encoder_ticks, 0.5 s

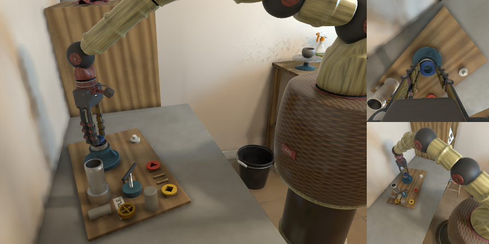R joints 24 72 -7 60 0 54 13, 762 -324 977, -1 0 -100, -60 -80 0, 46. Torso joints 413. Base. Camera 751 545 1441, -30 -84 -46, -94 35 -2
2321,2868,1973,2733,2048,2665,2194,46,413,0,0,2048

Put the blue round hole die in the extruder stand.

2317,2873,1977,2731,2048,2659,2197,43,413,0,0,2048
